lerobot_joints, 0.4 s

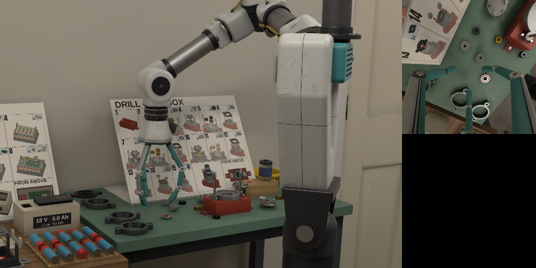R joints -54 124 28 108 -79 56 78, 445 -310 43, 0 0 -100, -76 65 0, 73, tips 0 -43 200, 37 22 200, -37 22 200. Torso joints 386. Base. Camera -153 1188 500, 30 -94 -18, -95 -31 4
{"j1.pos": -53.5, "j2.pos": 123.7, "j3.pos": 28.4, "j4.pos": 107.7, "j5.pos": -79.5, "j6.pos": 55.6, "j7.pos": 78.4, "grip.pos": 42, "thumb_x.pos": 0.0, "thumb_y.pos": -43.0, "thumb_z.pos": 199.8, "index_x.pos": 37.2, "index_y.pos": 21.6, "index_z.pos": 199.5, "middle_x.pos": -37.3, "middle_y.pos": 21.9, "middle_z.pos": 199.5, "t1.pos": 385.6, "forward.pos": 0.0, "left.pos": 0.0, "turn_left.pos": 0.0}

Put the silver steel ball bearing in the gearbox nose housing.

{"j1.pos": -52.4, "j2.pos": 123.8, "j3.pos": 27.2, "j4.pos": 112.5, "j5.pos": -82.2, "j6.pos": 54.5, "j7.pos": 83.5, "grip.pos": 24, "thumb_x.pos": 0.0, "thumb_y.pos": -25.1, "thumb_z.pos": 199.9, "index_x.pos": 21.7, "index_y.pos": 13.0, "index_z.pos": 199.6, "middle_x.pos": -22.9, "middle_y.pos": 13.3, "middle_z.pos": 199.6, "t1.pos": 385.6, "forward.pos": 0.0, "left.pos": 0.0, "turn_left.pos": 0.0}
